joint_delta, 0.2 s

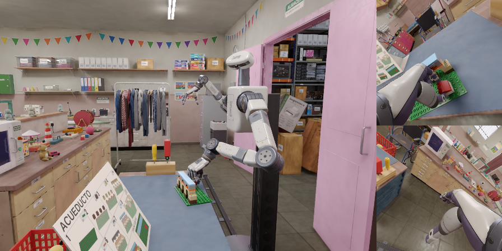R joints -44 73 89 122 92 -98 15, 340 -477 451, 0 0 -100, 100 0 0, 96, tips 15 -12 123, 21 106 124, 4 106 125, -13 107 122, -28 104 102. L joints -3 48 -41 132 -5 -80 74, 375 221 55, 4 -2 -100, -96 -28 -4, 18, tips 14 -25 124, 15 -70 125, 6 -45 62, -10 -43 56, -22 -42 51. Torso joints 800. Base. Camera 491 1399 522, -7 -99 -13, -100 7 0

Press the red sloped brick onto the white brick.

R500500500500500501500500 L509505511527520472489504t500503500i500497500m500501501r500500500l500500500 B500500500
